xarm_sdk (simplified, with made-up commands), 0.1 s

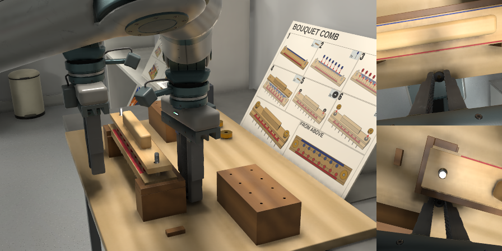R 542 -216 33, -1 0 -100, -12 99 0, 20. L 397 -96 63, 0 0 -100, -2 -100 0, 20. Camera 273 -921 441, 33 88 -35, 93 -37 -3
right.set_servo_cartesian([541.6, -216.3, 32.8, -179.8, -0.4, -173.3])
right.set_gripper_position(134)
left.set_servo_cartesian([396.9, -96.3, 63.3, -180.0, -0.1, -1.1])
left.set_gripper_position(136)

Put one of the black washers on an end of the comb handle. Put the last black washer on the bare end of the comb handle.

right.set_servo_cartesian([541.5, -215.8, 32.8, -179.8, -0.3, -173.3])
right.set_gripper_position(0)
left.set_servo_cartesian([418.4, -38.8, 113.5, -179.9, 0.1, -1.1])
left.set_gripper_position(0)
